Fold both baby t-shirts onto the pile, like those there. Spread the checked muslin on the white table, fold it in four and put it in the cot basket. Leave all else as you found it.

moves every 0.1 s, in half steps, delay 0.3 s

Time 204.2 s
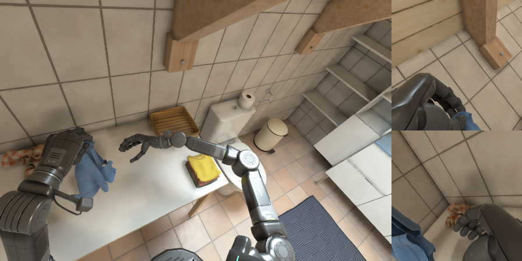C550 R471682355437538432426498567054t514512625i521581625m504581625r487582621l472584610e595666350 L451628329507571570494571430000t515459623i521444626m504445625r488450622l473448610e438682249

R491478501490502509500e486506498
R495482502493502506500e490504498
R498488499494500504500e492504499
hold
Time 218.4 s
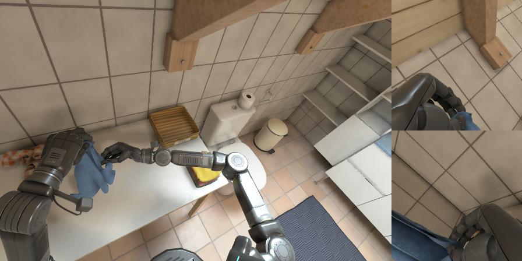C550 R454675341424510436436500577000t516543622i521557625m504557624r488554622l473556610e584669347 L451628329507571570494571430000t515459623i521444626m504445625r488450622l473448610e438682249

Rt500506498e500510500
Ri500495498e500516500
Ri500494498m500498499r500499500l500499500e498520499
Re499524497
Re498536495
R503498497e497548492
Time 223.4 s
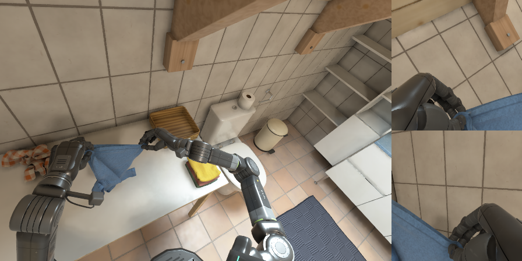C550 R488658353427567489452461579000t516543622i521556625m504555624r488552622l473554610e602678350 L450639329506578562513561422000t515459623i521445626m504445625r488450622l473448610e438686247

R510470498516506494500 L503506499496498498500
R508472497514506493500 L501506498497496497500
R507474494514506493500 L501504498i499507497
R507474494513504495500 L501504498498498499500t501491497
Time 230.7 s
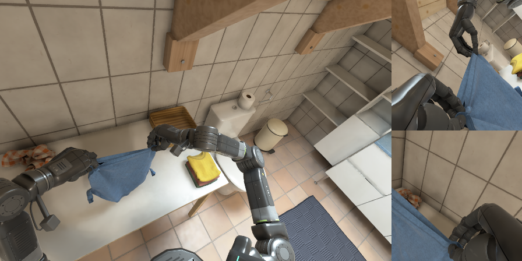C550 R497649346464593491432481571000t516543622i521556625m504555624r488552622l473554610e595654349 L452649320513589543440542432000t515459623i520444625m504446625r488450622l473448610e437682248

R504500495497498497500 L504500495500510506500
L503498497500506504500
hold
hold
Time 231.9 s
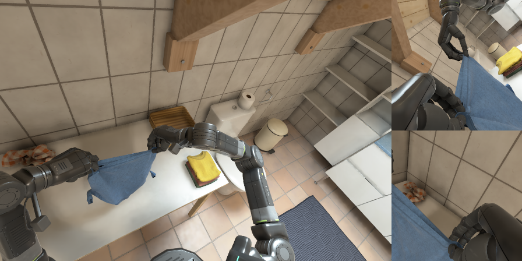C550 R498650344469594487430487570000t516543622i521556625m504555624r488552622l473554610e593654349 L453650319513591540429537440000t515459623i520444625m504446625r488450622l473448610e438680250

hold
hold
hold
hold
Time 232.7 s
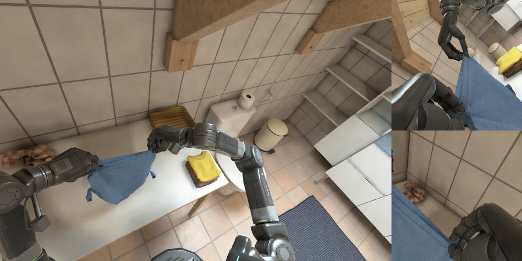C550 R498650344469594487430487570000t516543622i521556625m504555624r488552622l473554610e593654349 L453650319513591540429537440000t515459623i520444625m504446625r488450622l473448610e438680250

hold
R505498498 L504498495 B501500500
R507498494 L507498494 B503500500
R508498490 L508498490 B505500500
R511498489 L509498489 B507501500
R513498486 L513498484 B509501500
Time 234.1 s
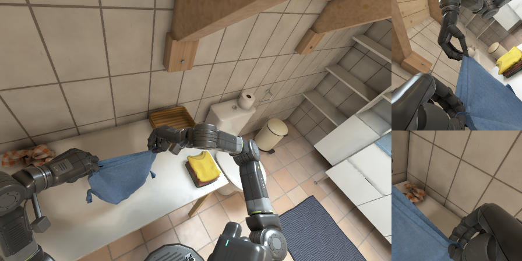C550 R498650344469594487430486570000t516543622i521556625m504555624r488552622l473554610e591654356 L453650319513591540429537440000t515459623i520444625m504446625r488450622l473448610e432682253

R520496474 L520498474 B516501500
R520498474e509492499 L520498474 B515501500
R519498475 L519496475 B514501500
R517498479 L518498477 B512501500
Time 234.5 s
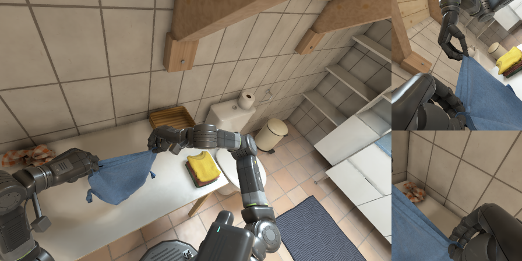C550 R498650345469594487430486570000t516543622i521556625m504555624r488552622l473554610e589653362 L453650319513591540429537440000t515459623i520444625m504446625r488450622l473448610e427684256

R515498480 L515496480 B511501500
R514498482 L511498483 B509501500
R510498487 L510498487 B507501500
R508498490 L508498490 B505501500
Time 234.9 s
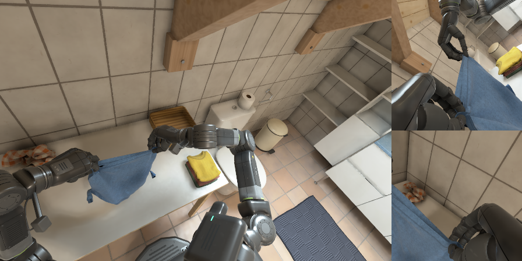C550 R498650344469594487430486570000t516543622i521556625m504555624r488552622l473554610e587652368 L453650319513591540429537440000t515459623i520444625m504446625r488450622l473448610e423685259

L507496494500502500500
hold
hold
hold
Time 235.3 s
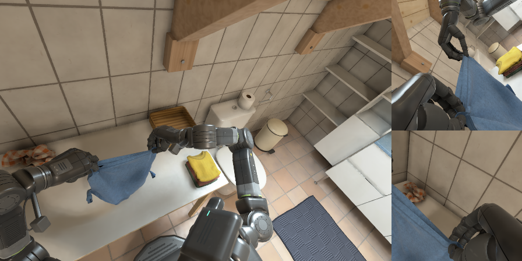C550 R498650344469594487430486570000t516543622i521556625m504555624r488552622l473554610e586652369 L453650319513591540429537440000t515459623i520444625m504446625r488450622l473448610e421686260

hold
hold
hold
hold
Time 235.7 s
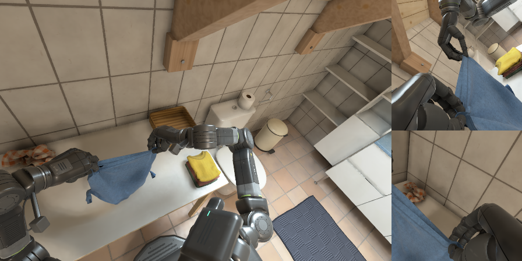C550 R498650344469594487430487570000t516543622i521556625m504555624r488552622l473554610e586652369 L453650319513591540428537441000t515459623i520444625m504446625r488450622l473448610e421686260

hold
hold
hold
hold
hold
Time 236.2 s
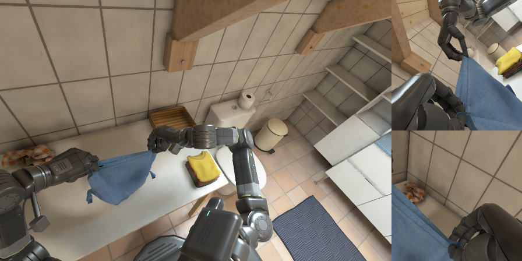C550 R498650344469594487430487570000t516543622i521556625m504555624r488552622l473554610e586652369 L453650319514591540428537441000t515459623i520444625m504446625r488450622l473448610e421686260

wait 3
R514498493 L514498493e497498492
R524498489 L522498488e494494484
R532498485 L530498485e490490476
R532498485500498500500 L533498483497502501500e493492486
R533498483 L532498485e497496497
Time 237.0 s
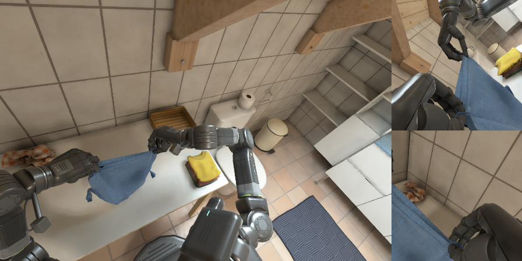C550 R499650344469594487430487570000t516543622i521556625m504555624r488552622l473554610e586652369 L454650318513591540428537441000t515459623i520444625m504446625r488450622l473448610e421685260

R534500486500498500500 L532498485
R535500484500498500500 L535498484500502500500
R536500482 L536500481
R537500483500498500500 L536500482497502501500
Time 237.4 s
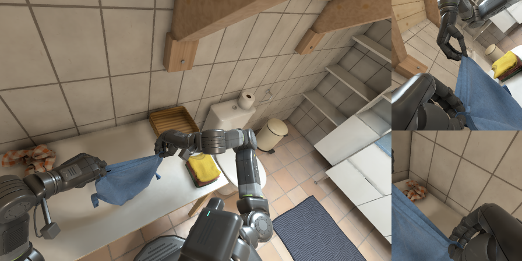C550 R505650341469594487429486570000t516543622i521556625m504555624r488552622l473554610e590652370 L460650315513591539428536441000t515459623i520444625m504446625r488450622l473448610e420684257

R537500483 L536500482
R537502485500498500500 L535500484497502501500
R535502484 L535502484
R533502483500498500500 L533502483497502501500
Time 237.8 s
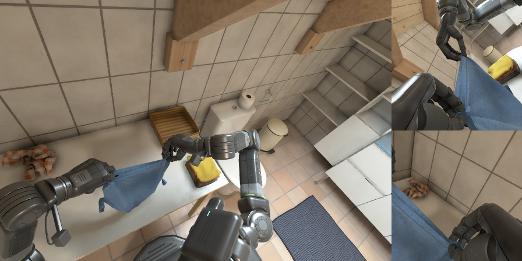C550 R512651337469594487429486569000t516543622i521556625m504555624r488552622l473554610e595652370 L467650312513592538427535441000t515459623i520444625m504446625r488450622l473448610e420684257

R530502485500496500500 L533504483497504501500
R530504486 L530504486
R529504488 L527504487497502501500
R527504487498498499500 L524504489497502501500
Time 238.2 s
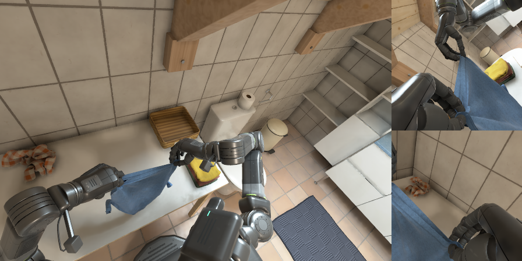C550 R520652334469594486427486567000t516543622i521556625m504555624r488552622l473554610e601653369 L475651308513592536426533442000t515459623i520444625m504446625r488450622l473448610e420682258

R522504490 L522504490
R519506491501498498500 L519506491498502499500
R516506494500498500500 L516506492497504501500
R511506494500496500500 L511508494
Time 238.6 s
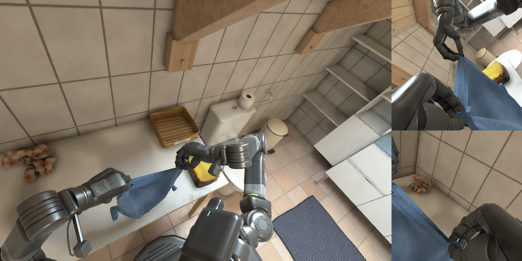C550 R524653332469594485427486566000t516543622i521556625m504555624r488552622l473554610e605654369 L479653306513593535425532442000t515459623i520444625m504446625r488450622l473448610e420682259

R506508496 L506508496497502501500
R503510499 L503508499
R502512501 L500510500
R502514501 L499514502
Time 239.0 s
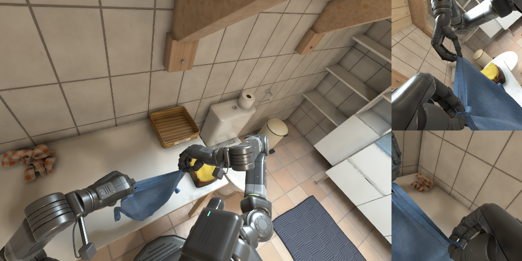C550 R527655331470594485425486565000t516543622i521556625m504555624r488552622l473554610e607655369 L482654305513593533424531443000t515459623i520444625m504446625r488450622l473448610e420682260

R500518500 L499518502
R499520502 L499522502
R498522504 L499522502
R498522506 L498522504499500502500
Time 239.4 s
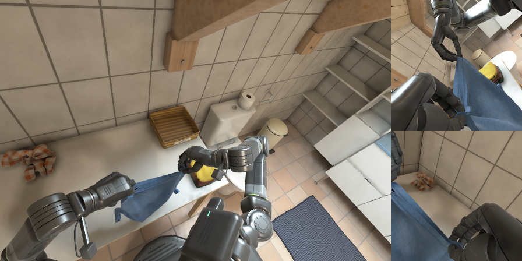C550 R527658331470594485425487565000t516543622i521556625m504555624r488552622l473554610e609657369 L482657305513594532423530443000t515459623i520444625m504446625r488450622l473448610e420684259

R498524506 L497524507
R495524511499498497500 L495526511497500503500
R492526514 L494526515497500503500
R490526520499500497500 L490526520497500503500
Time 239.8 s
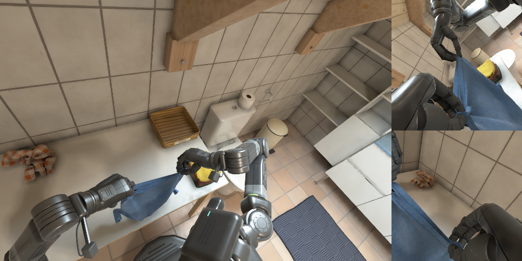C550 R526662332470594485425487565000t516543622i521556625m504555624r488552622l473554610e610661369 L481662306513594532423530443000t515459623i520444625m504446625r488450622l473448610e421688257

R488530523501500498500 L488528523497502503500
R485530526501500498500 L487528527497502503500
R484530528501500498500 L486530529496500505500
R482528532499500497500 L483530530
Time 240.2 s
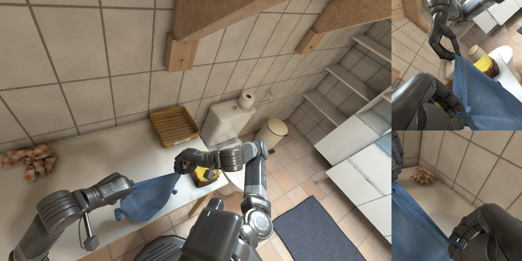C550 R524668336472595484424489565000t516543622i521556625m504555624r488552622l473554610e611665369 L479668310511595530423527443000t515459623i520444625m504446625r488450622l473448610e422692256

R482530533 L482530532497500503500
R482530533501500498500 L482528533497500503500e511518509
R481530535501500498500 L481530535497500503500
R481530535501500498500 L481530535497500503500
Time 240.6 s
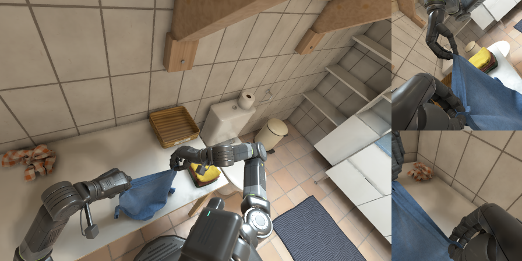C550 R521675342474595483424490564000t516543622i521556625m504555624r488552622l473554610e612671369 L476675316509596527422524442000t515459623i520444625m504446625r488450622l473448610e423696256

R481530535 L481528535
R482526533501498498500 L481526535498500504500
R482526533 L482526533498500504500
R482524532 L482526532
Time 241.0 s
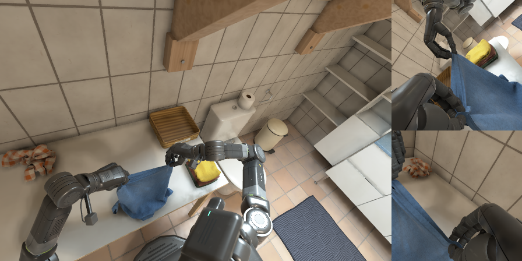C550 R516682350475595483424492564000t516543622i521556625m504555624r488552622l473554610e612676368 L471682324508597524421521442000t515459623i520444625m504446625r488450622l473448610e425699257

R483524530500500500500 L483524530499500502500
R484522528 L483522530497500501500
R485520524501500498500 L487518527497500501500
R491512516 L491510516499500502500
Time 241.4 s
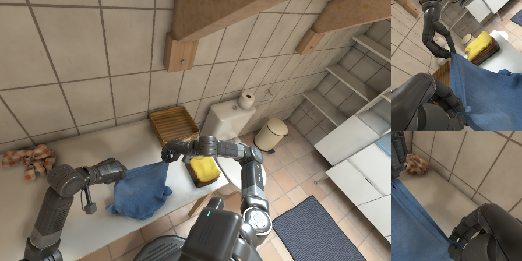C550 R512688357476596483423492563000t516543622i521556625m504555624r488552622l473554610e611680368 L467688331506597523421519442000t515459623i520444625m504446625r488450622l473448610e426701259

hold
hold
L502498496
hold
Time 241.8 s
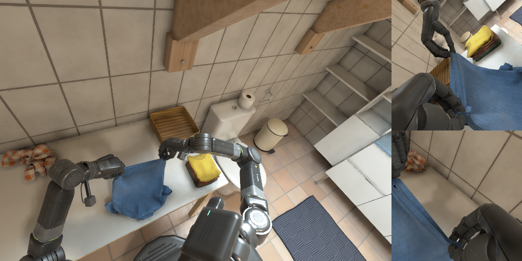C550 R509691361478596483423493563000t516543622i521556625m504555624r488552622l473554610e609682367 L465691336506598521420517442000t515459623i520444625m504446625r488450622l473448610e427701261

hold
hold
L500498500
hold
L501498498
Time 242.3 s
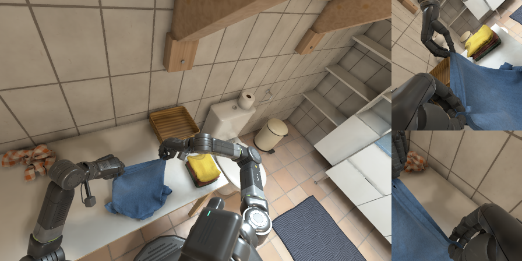C550 R510691361477596483423493563000t516543622i521556625m504555624r488552622l473554610e609682367 L465691336505598521421517442000t515459623i520444625m504446625r488450622l473448610e427701260

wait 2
R495506507 L496506505
R491514516 L492516514501498503500
R487522521499500497500 L490522520
R487524521 L489524521501498503500
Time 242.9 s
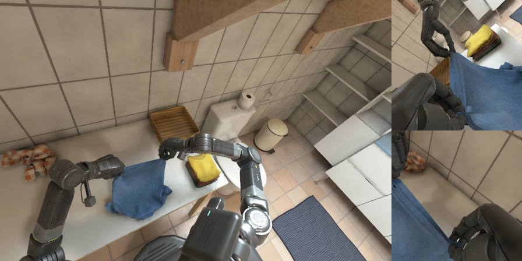C550 R510691361477596483423493563000t516543622i521556625m504555624r488552622l473554610e609682367 L464691336505598522421517442000t515459623i520444625m504446625r488450622l473448610e427701261

R486528522 L485526524500498504500
R487528527501500498500 L487530525502498505500
R486530529 L487530527502498505500
R484532528499500497500 L486532529503496503500
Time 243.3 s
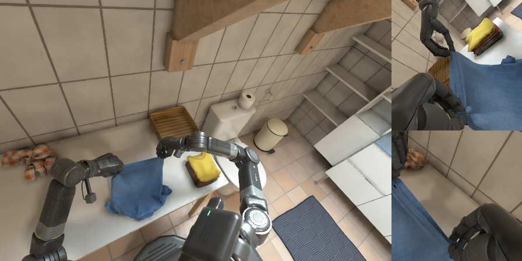C550 R507696366479596482423495563000t516543622i521556625m504555624r488552622l473554610e608684367 L462696340504598522421516441000t515459623i520444625m504446625r488450622l473448610e428703261

R483536530 L482534532502496505500
R482534532501500498500 L482536532502496505500
R482536533501500498500 L483536530502496505500
R482536532499498497500 L483536530502496505500
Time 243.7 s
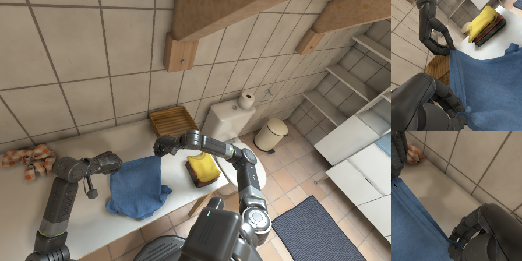C550 R503703372480596482422496563000t516543622i521556625m504555624r488552622l473554610e606687367 L458703346500597523422514439000t515459623i520444625m504446625r488450622l473448610e430705262

R482538532499498497500e482506501 L483536530502498505500
R482536532501500498500 L484536532502498505500
R482536532501500498500 L482538532502496505500
R482536532500500496500 L485536531502496505500
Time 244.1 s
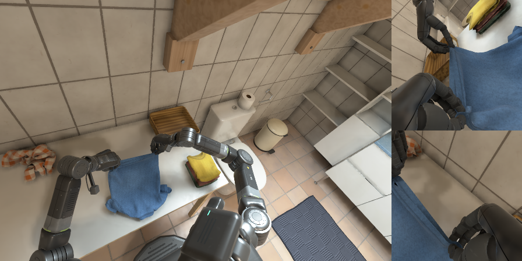C550 R499713380483597481422499562000t516543622i521556625m504555624r488552622l473554610e602690367 L454712354496597524423512438000t515459623i520444625m504446625r488450622l473448610e432707264

R483536530500500496500 L484536528502494505500
R483534530500500496500 L484534528502494505500
R484534528500498496500 L485534526500494504500
R485532526500498496500 L487534527501494503500
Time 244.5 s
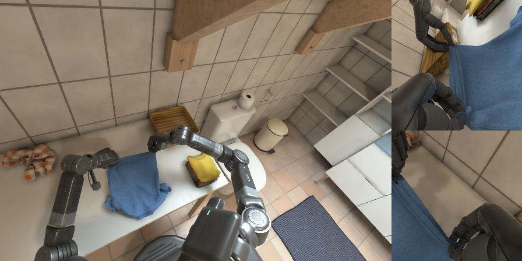C550 R495720386485597480421501562000t516543622i521556625m504555624r488552622l473554610e598691367 L451720360492597525424510436000t515459623i520444625m504446625r488450622l473448610e434708266

R485532524498500495500 L487532525501494503500
R485530524498500495500 L488530523501494503500
R488526523500500496500 L489526521501494503500
R490524520500498496500 L490524520501494503500
